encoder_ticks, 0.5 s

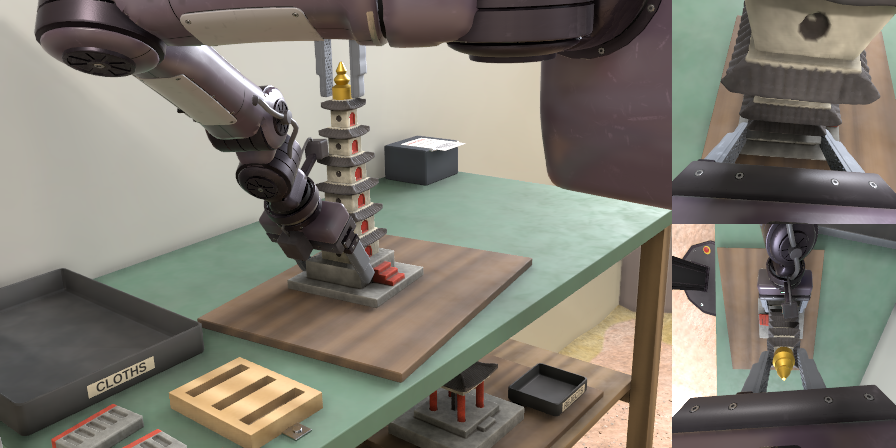R joints 129 2 -121 77 -71 44 50, 527 -6 1106, 0 0 -100, 93 38 0, 34. L joints 91 38 -118 97 -28 6 76, 516 33 868, 15 -56 -82, -96 -27 1, 91. Torso joints 744. Base. Camera -252 654 1249, 74 -60 -31, -64 -76 -5
3513,2076,668,2929,1245,2545,2613,34,3078,2475,701,3154,1730,2121,2911,91,744,0,0,2048

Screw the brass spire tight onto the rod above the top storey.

3514,2075,667,2927,1243,2547,2611,48,3080,2478,701,3157,1728,2121,2911,110,744,0,0,2048
